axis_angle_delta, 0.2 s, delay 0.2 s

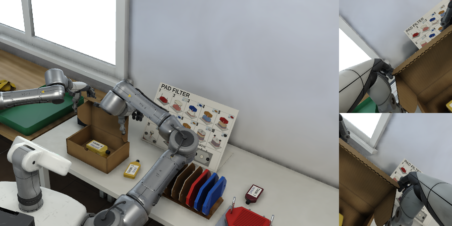R 700 -48 196, 20 -4 -98, 96 -21 20, 85, tips 10 -2 133, 25 99 135, 6 99 135, -11 99 131. L 768 199 196, 19 -6 -98, -93 32 -20, 85, tips 10 2 133, 25 -99 136, 6 -99 136, -12 -99 132. Base. Camera -643 -567 1152, 82 21 -53, 29 -95 8

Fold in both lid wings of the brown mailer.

right position: 0.0 0.2 0.1; rotation: -0.40 -0.70 -0.60 0.1; gripper: 8.0; thumb: 0.1 0.6 0.1; index: 0.0 0.1 0.0; middle: 0.0 0.0 0.0; ring: 0.0 0.0 0.0
left position: -0.1 -0.2 0.0; rotation: -0.03 0.23 0.97 0.1; gripper: 7.9; thumb: 0.1 -0.7 0.1; index: 0.0 0.0 0.0; middle: 0.0 0.0 0.0; ring: 0.0 0.0 0.0
base: 0.0 0.0 0.0
